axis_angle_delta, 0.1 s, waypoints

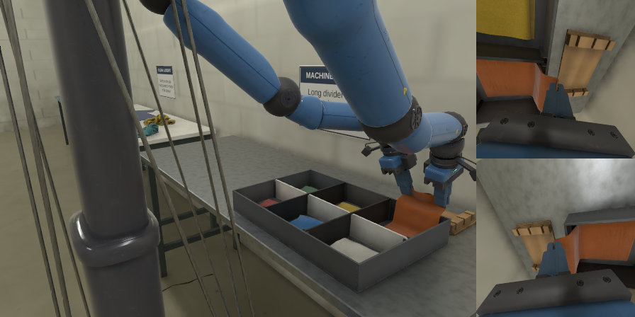R 701 -78 113, 29 11 -95, -96 -1 -29, 3. L 696 22 113, 29 -20 -94, 96 1 29, 3. Base. Camera -193 -548 512, 48 83 -29, 86 -51 -5

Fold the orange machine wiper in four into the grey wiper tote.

right position: -1.1 0.0 0.5; rotation: 0.32 -0.95 -0.03 0.5; gripper: 0.0
left position: -1.0 0.1 0.3; rotation: -0.35 -0.94 0.00 0.7; gripper: 0.1
base: 0.0 0.1 0.0
